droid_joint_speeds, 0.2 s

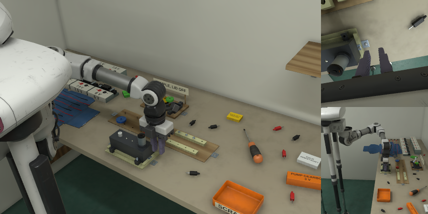R joints -40 99 98 126 87 78 102, 600 -151 80, -1 -1 -100, -13 -99 1, 20. Torso joints 642. Camera -229 -677 892, 72 44 -55, 49 -87 -6

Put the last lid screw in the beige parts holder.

[-0.48, 0.07, -0.03, 0.50, 0.07, -0.05, 0.01, 0.82, 0.000]
